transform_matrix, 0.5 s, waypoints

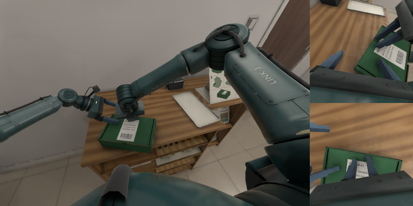R 476 -6 85, 36 -1 -93, -1 -100 0, 28. L 531 74 85, 1 -76 -65, -100 0 -2, 104. Base. Head -15 42. Camera 108 -22 500, 72 -19 -67, -26 -97 0
right matrix: 0.935 -0.008 0.355 0.476 -0.007 -1.000 -0.006 -0.006 0.355 0.003 -0.935 0.085; gripper: 0.028
left matrix: -0.018 -1.000 0.009 0.531 -0.651 0.005 -0.759 0.074 0.758 -0.020 -0.651 0.085; gripper: 0.104
base: 0.000 0.000 0.000
head: -0.261 0.734

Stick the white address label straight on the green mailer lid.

right matrix: 0.939 -0.007 0.344 0.512 -0.006 -1.000 -0.004 0.001 0.344 0.002 -0.939 0.079
left matrix: -0.028 -0.999 0.016 0.532 -0.658 0.006 -0.753 0.074 0.752 -0.032 -0.658 0.080
